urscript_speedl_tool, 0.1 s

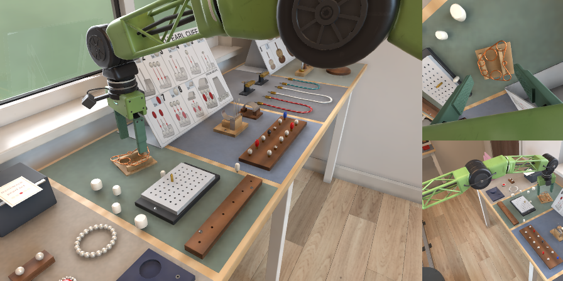R -209 376 648, 0 100 0, -66 0 75, 86. Camera 446, -1 50 86, 100 2 0

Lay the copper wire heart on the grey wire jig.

speedl(in_tool([0.004, -0.001, 0.075, 0.01, 0.00, 0.09]), a=5)
rq_move(52)
